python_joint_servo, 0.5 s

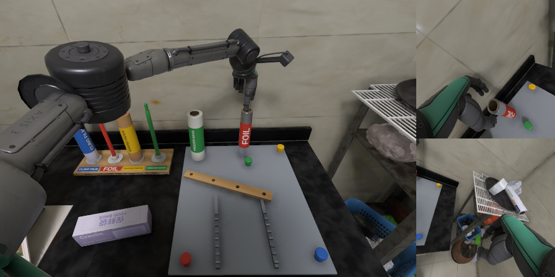R joints 29 98 -2 135 82 -78 54, 395 -301 1131, 0 0 -100, 99 -14 0, 11, tips 14 28 124, 15 65 125, 7 44 74, -10 41 66, -22 39 60. L joints 102 23 -102 55 75 -59 45, 715 162 1031, 0 1 -100, -99 -11 -1, 56, tips 15 -11 124, 24 -83 125, 6 -82 126, -10 -40 66, -21 -39 60. Torso joints 287. Base. Head 23 34. Camera 117 35 1354, 71 33 -62, 40 -92 -3
right.servo_j([0.506, 1.712, -0.031, 2.362, 1.430, -1.358, 0.945])
right.gripper.move(0.011)
right.move_thumb(0.014, 0.028, 0.124)
right.move_index(0.015, 0.065, 0.125)
right.move_middle(0.007, 0.044, 0.074)
right.move_ring(-0.010, 0.041, 0.066)
right.move_little(-0.022, 0.039, 0.060)
left.servo_j([1.783, 0.397, -1.776, 0.953, 1.307, -1.023, 0.790])
left.gripper.move(0.056)
left.move_thumb(0.015, -0.011, 0.124)
left.move_index(0.024, -0.083, 0.125)
left.move_middle(0.006, -0.082, 0.126)
left.move_ring(-0.010, -0.040, 0.066)
left.move_little(-0.021, -0.039, 0.060)
torso.move(0.287)
base.move(0.000, 0.000, 0.000)
head.move(0.409, 0.594)

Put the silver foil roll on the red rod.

right.servo_j([0.511, 1.713, -0.036, 2.362, 1.431, -1.357, 0.944])
right.move_index(0.015, 0.065, 0.126)
right.move_middle(0.007, 0.044, 0.073)
right.move_ring(-0.010, 0.041, 0.065)
right.move_little(-0.021, 0.039, 0.060)
left.servo_j([1.729, 0.399, -1.785, 0.963, 1.263, -0.978, 0.829])
left.gripper.move(0.057)
left.move_index(0.024, -0.082, 0.125)
left.move_ring(-0.010, -0.041, 0.066)
